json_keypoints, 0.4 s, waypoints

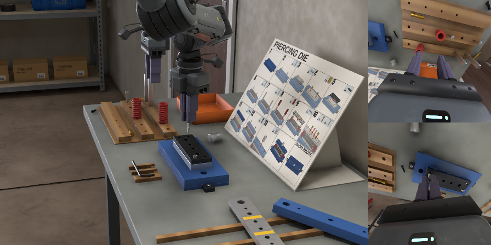R 357 63 111, 0 0 -100, 48 -88 0, 9. L 323 302 154, 0 -1 -100, -1 100 -1, 40. Base. Camera -58 -1219 605, 28 89 -35, 96 -29 1
{"right": {"points": [357.0, 63.8, 230.7, 349.9, 76.0, 110.7, 363.6, 50.9, 110.7]}, "left": {"points": [323.1, 302.2, 274.0, 322.6, 331.7, 153.9, 323.0, 271.4, 154.2]}, "base": [0.0, 0.0, 0.000]}

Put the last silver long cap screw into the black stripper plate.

{"right": {"points": [356.9, 63.6, 221.2, 351.8, 72.2, 101.2, 361.5, 54.3, 101.2]}, "base": [-0.1, -0.1, 0.000]}
